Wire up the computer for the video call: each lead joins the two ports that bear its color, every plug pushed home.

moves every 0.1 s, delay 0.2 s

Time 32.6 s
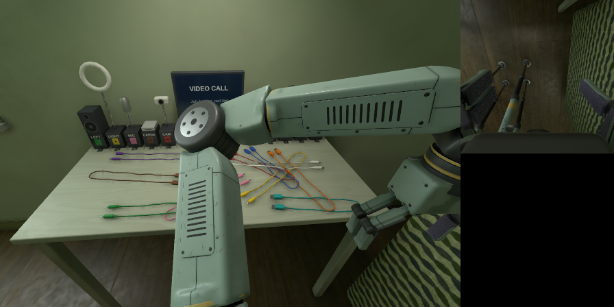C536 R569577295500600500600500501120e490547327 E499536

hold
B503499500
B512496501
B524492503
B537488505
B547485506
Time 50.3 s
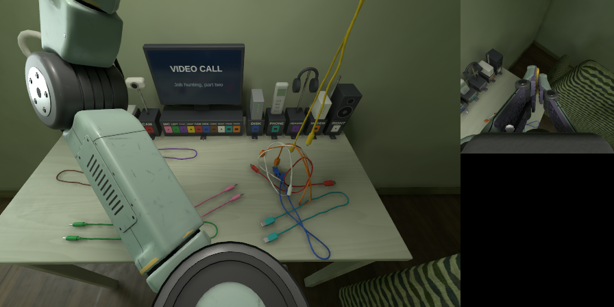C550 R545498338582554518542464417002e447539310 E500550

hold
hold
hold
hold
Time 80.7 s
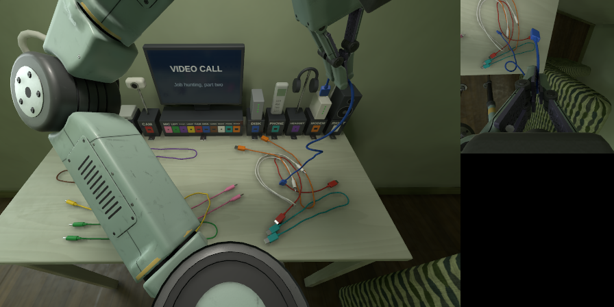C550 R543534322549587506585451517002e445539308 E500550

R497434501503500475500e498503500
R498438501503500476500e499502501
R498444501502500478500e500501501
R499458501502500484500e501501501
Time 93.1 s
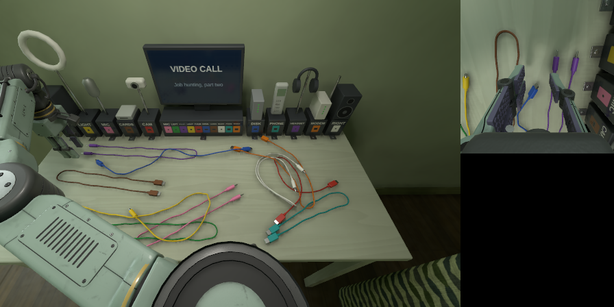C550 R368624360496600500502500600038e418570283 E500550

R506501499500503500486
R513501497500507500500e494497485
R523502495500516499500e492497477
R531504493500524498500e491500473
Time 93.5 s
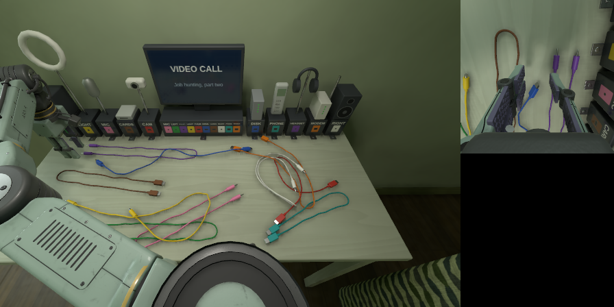C550 R369624359496600500505500600037e417570282 E500550

R534512492499528497500e492506477
R530519493499527497500
R520524496499518498500
R509523498500508499500
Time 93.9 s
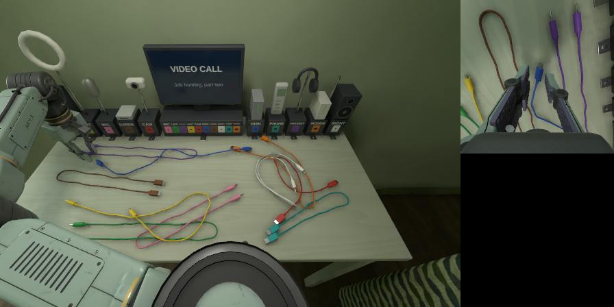C550 R382628357498600500538501593024e413570272 E500550

R502517499
R500509500
R502504503
R503501505
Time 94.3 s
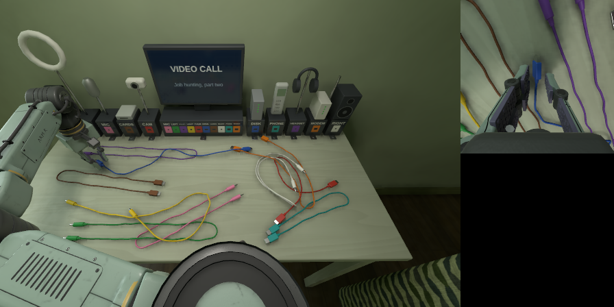C550 R385636356499600500549500587024e412575269 E500550

R503500506
R502500505
R501502502
R500503501
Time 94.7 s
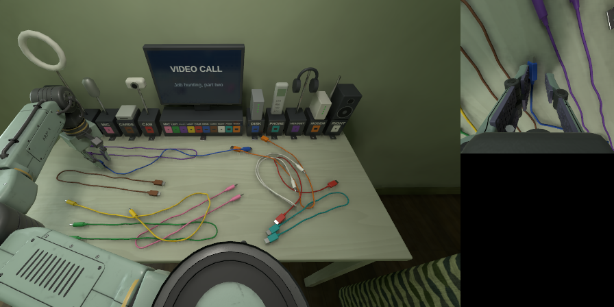C550 R386636358499600500549500587024e413576271 E500550

R500504501
R501506501
R501507502
R502508504
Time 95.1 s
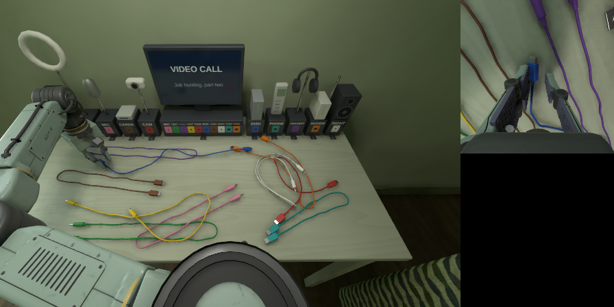C550 R386637358499600500548500587024e413576271 E500550

R503508506501500501500
R504508507502501503475e500500498
R503509506502501502500e498500497
R502509505
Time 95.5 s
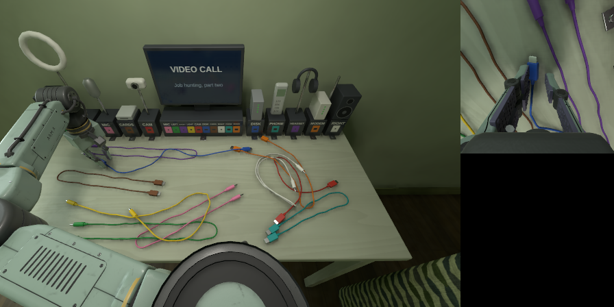C550 R387637360497600501548501588024e413576272 E500550

R502509505501500499500
R503509504
hold
hold
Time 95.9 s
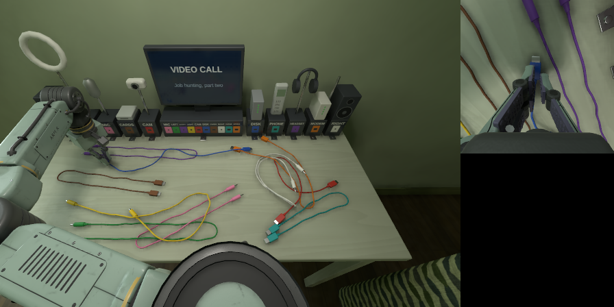C550 R387637361495600501548501588004e413575272 E500550

hold
hold
R501501500
R500494500500501499532
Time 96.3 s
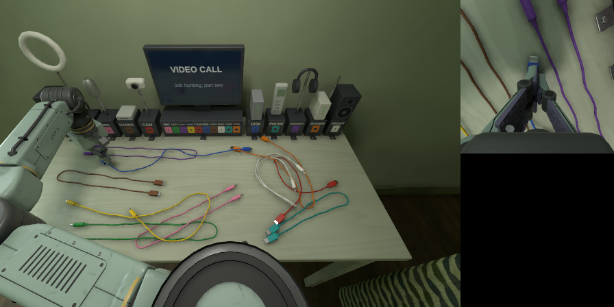C550 R387638361495600502548501588000e413576272 E500550

R498485500
R494479499500500500500
R491478499
R490481499
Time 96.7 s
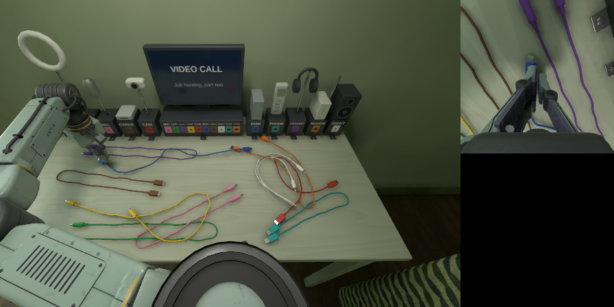C550 R387633361496600502549500587005e413575272 E500550

R491486499
R494492499
R497497500
hold
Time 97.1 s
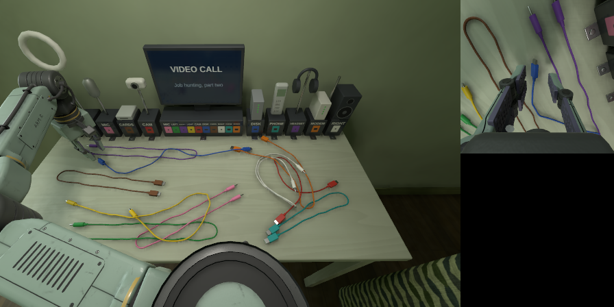C550 R383626360496600502549500587038e413571273 E500550

hold
R500505498500502500483e499500499
R501510497499505499500e500502497
R503517495498508497500e499508499
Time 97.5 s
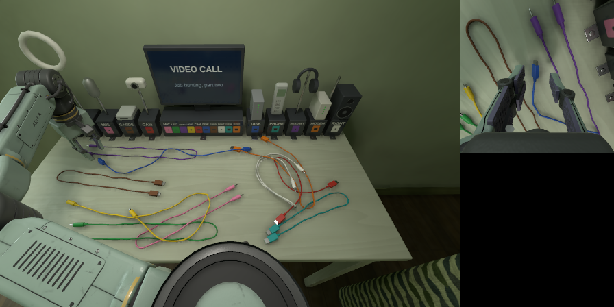C550 R383626360496600502549500587038e414571273 E500550

R504522495498510497500e499511498
R502520497499507498500
R501517498
R500510500
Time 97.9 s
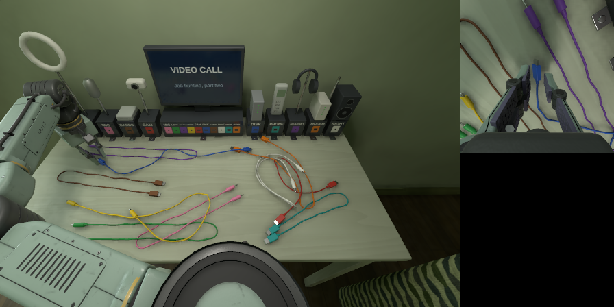C550 R384634358499600500559501581021e413573273 E500550

R500507500500500500479
R500503500
R500501500
hold
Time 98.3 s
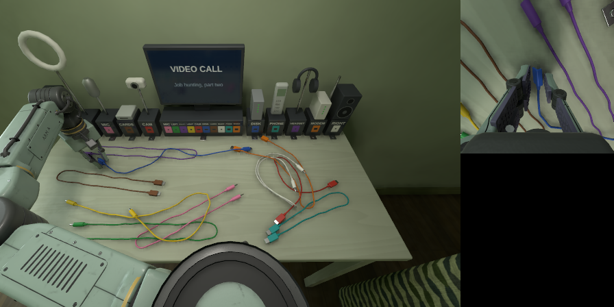C550 R384638358500600500560500580019e413576272 E500550

hold
hold
hold
hold
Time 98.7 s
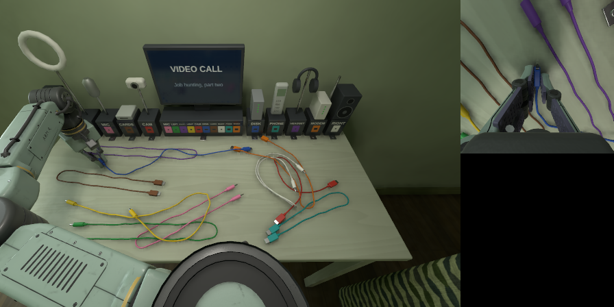C550 R384638358500600500560500580009e413576272 E500550

hold
hold
R500492500500500500504
R502482500500501500500
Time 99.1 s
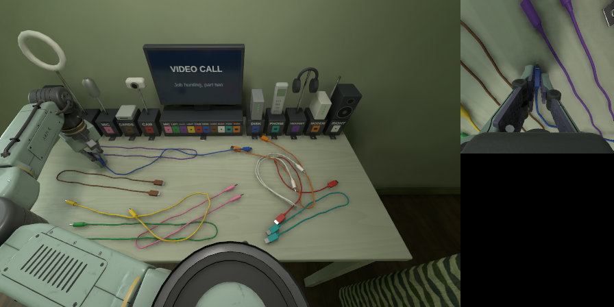C550 R384638358500600500560500580008e413576272 E500550

R514471499500504500500
R529468497500508500500e498481489
R544477496500512500500e497486487
R554491495499515499500e498493486
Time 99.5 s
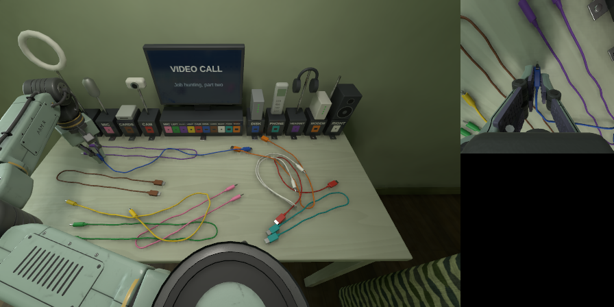C550 R388629358499600500563500578009e413573271 E500550

R558500495499518499500e498498490
R558502494499520499500e498502492
R561502494500522499500e499501497
R558504494499521499500e500501500
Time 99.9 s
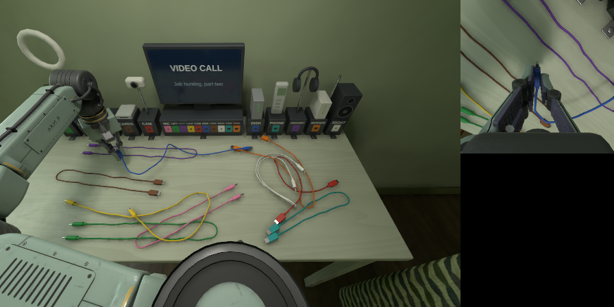C550 R410625356499600500579501561009e412569265 E500550

R558504494499520499500e501502505
R559503494499519499500e502502510
R560506494500517499500e503505514
R558509495500515499500e503506515
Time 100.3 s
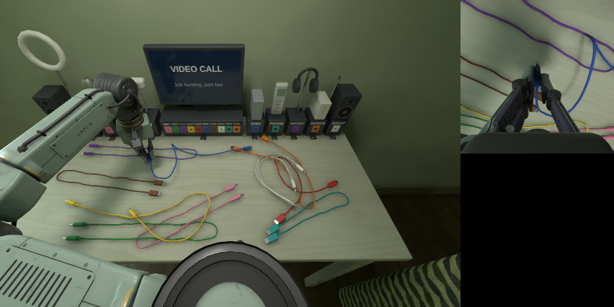C550 R435626353499600500594501534009e412569265 E500550

R545519496500510499500e503509514
R531527497500505499500e503511512
R515525498e501511505
R505515500500500500510e500509502
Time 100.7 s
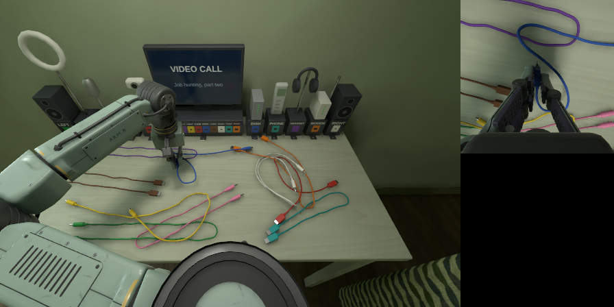C550 R456632351499600500599501517009e413571271 E500550

R500506500500500500509e500504500
Re500501500
R499501500
R499499500500500500520
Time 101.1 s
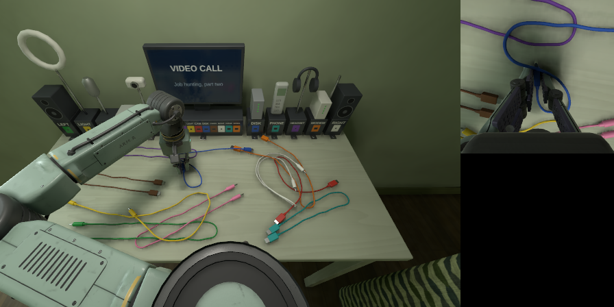C550 R459637351499600500599501516016e413574273 E500550

R500498500
R500493501501500500500
R500489501
R500486501501500500500
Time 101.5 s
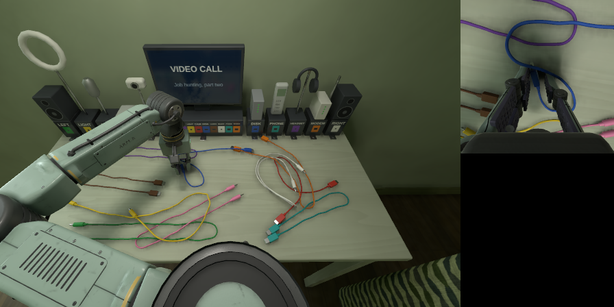C550 R459637351499600500599501516027e413575273 E500550

R500484503501500500500
R499483505502500500500
R499480507502500500500
R499480508502500501500
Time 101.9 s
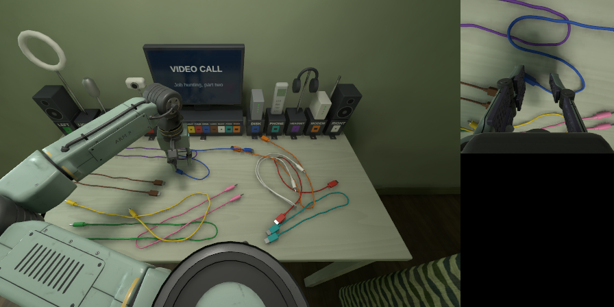C550 R459631352499600502599500516038e413573272 E500550

R499488506
R499496502
hold
hold
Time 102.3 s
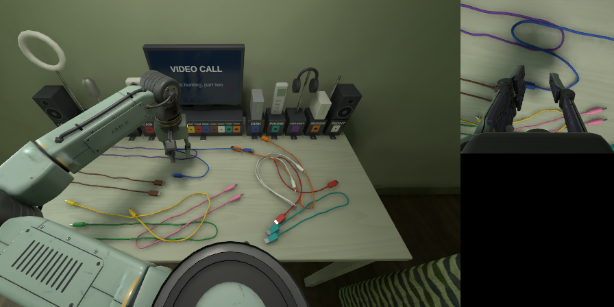C550 R458625354498600504599501516038e414570274 E500550

R500501499500495499500e500498499
R500502497500489499500
R500504494499479499500
R500505492499470500500e499498496
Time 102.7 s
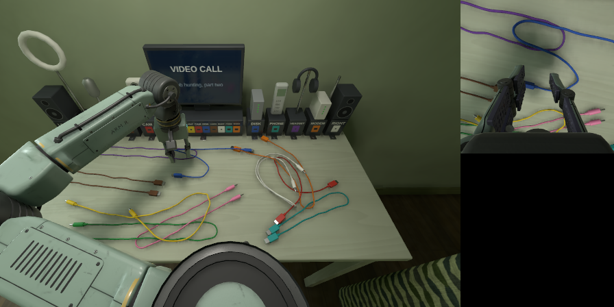C550 R458625354499600504598500521038e414569273 E500550

R499505492499464500500e499495495
R499504492499461499500e499496495
R500505492499459499500e499498496
R500505493499460499500e499499496
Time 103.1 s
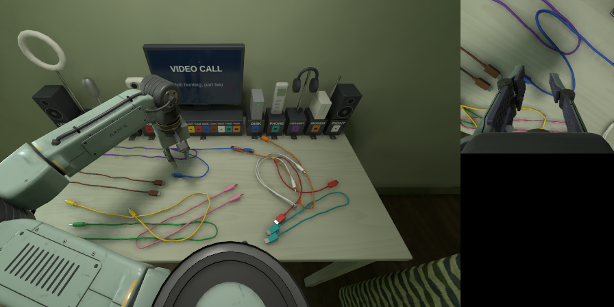C550 R458627351498600502579500562038e413568272 E500550

R500506493499460499500e498500494
R499508493500461499500e498501493
R500513493500471499500e498505494
R500517495500483499500e498507495
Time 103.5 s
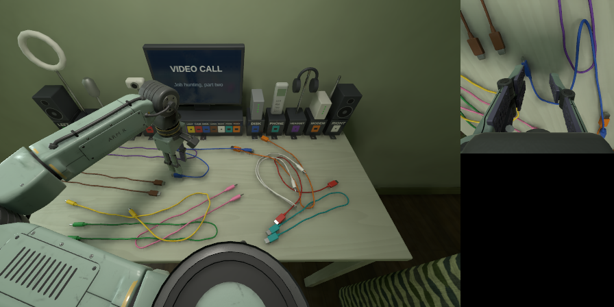C550 R458629347499600500531500595038e413568270 E500550

R500516497
R500510500500498500500
R500504504
R500501508
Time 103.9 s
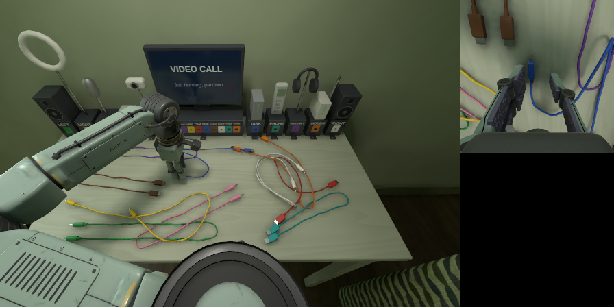C550 R458635346500600500509500600038e412570268 E500550

R501501509
R501501509
R501501508
R500500506
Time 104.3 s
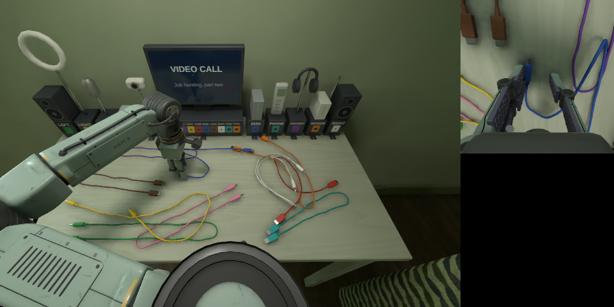C550 R458636349500600500509500600038e413571270 E500550

R500495503
R499490500500500501500
R496484497500500502500
R493480494500500502500
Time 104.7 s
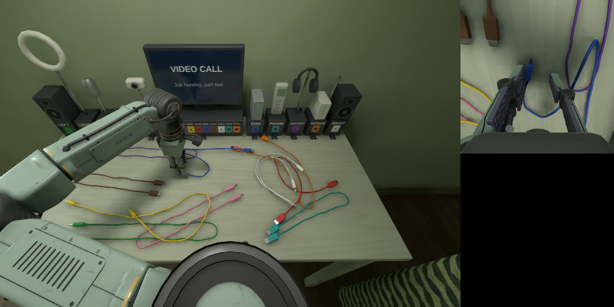C550 R458635351500600500509500600038e413571272 E500550

R491480492500500502500e499485490
R491483492500500502500
R492487494
R495492495
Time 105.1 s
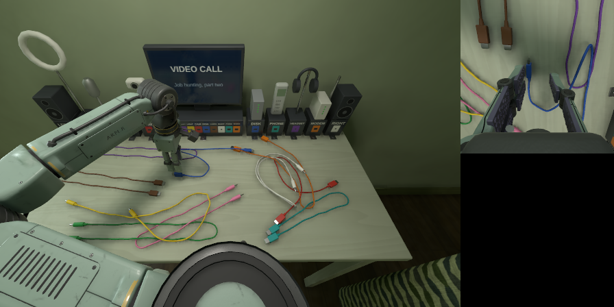C550 R455627348497600500509500600038e413566270 E500550

R497497497
hold
hold
R502503494506501499480
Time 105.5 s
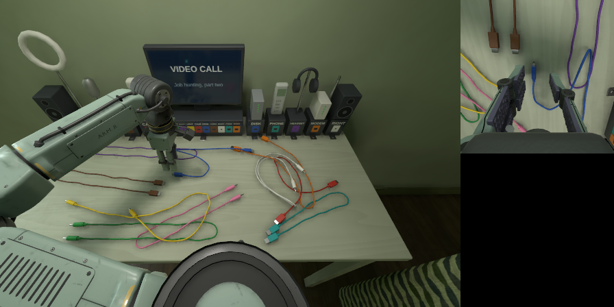C550 R453624346496600500509500600038e413564267 E500550

R505505486512501498500
R507509479516501497500
R508513477517501496500
R507516480516501496500e498524446
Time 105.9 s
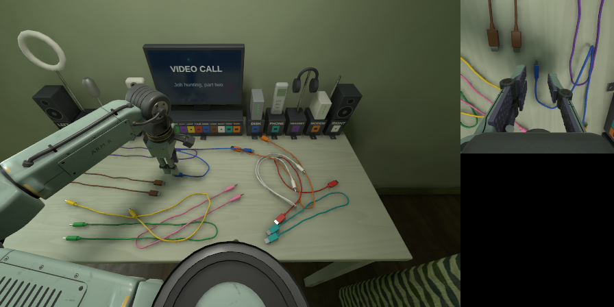C550 R455626343498599511510489599029e411567260 E500550

R506516485512501497500e501521459
R504516492506501498500
R501516497
R500513500
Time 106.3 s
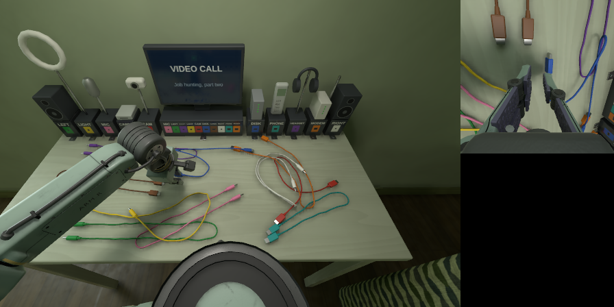C550 R457632335503595532510468594018e410576239 E500550

R500510501500500500500
R500506504
R500502506
R501500507
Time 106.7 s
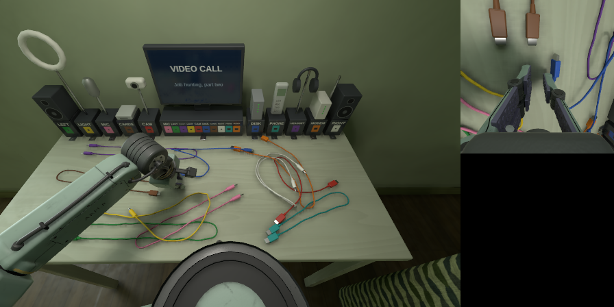C550 R458637335503595533510467594018e410580237 E500550

R501500508
R501500508
R501501508
R501500508
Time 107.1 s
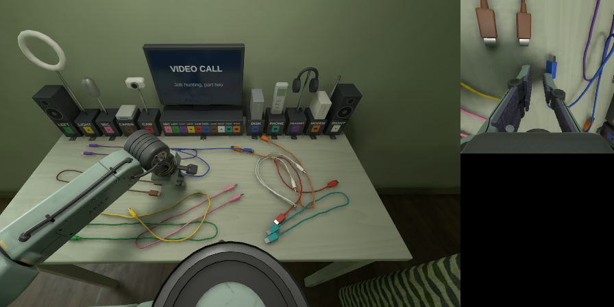C550 R458637338503595532510467594018e410581240 E500550

R501500508
R500500508
R500500509
R501500508
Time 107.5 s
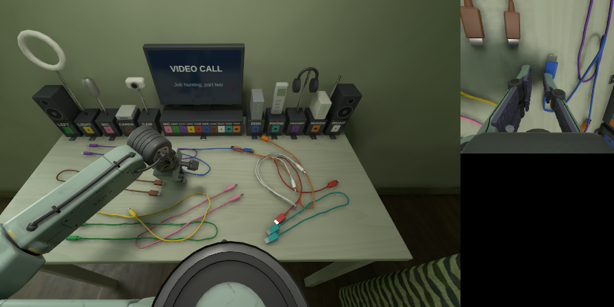C550 R458637342503595532510468594018e410581244 E500550

R501500508e500495509
R501500508e500497508
R501500508e500498508
R501500507e501500509
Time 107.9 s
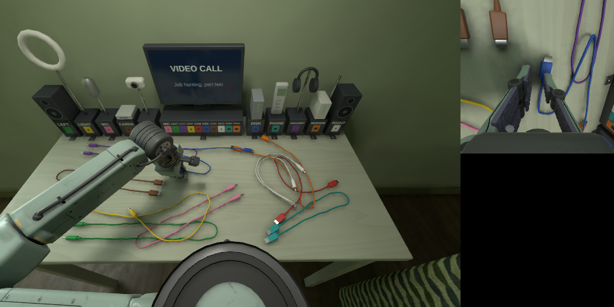C550 R459637345503595532510468594018e410581248 E500550

R500500506
hold
hold
R501500500
